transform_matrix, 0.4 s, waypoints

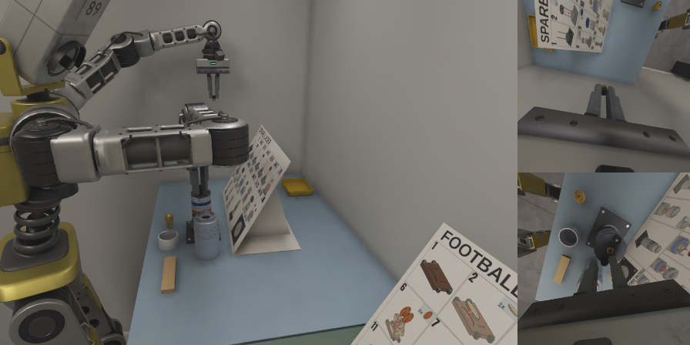R 379 -23 1017, 0 0 -100, 93 37 0, 22. L 549 262 1233, 0 0 -100, -94 33 0, 10. Base. Camera 87 -863 1397, 47 81 -35, 87 -50 1
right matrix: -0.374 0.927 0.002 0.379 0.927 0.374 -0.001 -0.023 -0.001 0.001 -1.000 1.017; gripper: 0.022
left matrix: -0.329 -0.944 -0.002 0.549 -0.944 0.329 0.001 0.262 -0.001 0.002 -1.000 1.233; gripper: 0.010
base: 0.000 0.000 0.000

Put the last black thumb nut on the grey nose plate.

right matrix: -0.974 0.225 0.002 0.380 0.225 0.974 0.002 -0.023 -0.001 0.002 -1.000 1.017
left matrix: -0.332 -0.943 -0.002 0.549 -0.943 0.332 0.001 0.262 0.000 0.003 -1.000 1.233; gripper: 0.000
base: 0.000 0.000 0.001
